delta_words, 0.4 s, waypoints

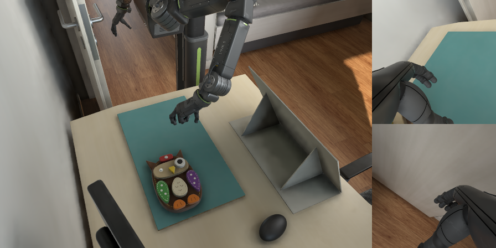R -383 883 1571, 27 96 8, -90 28 -34, 81, tips 13 -10 103, 18 89 104, 3 90 105, -11 90 102, -24 88 86. L 1 735 685, 0 100 -1, 100 0 4, 63, tips 13 -1 104, 20 -77 105, 5 -77 105, -8 -33 55, -18 -33 50. Base. Camera 1571, 0 74 67, 100 0 0

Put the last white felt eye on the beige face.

R right 0 L right 10 down 12 away 69 tipaway 1 cw 37t500499500m500500500r500500500l500500500
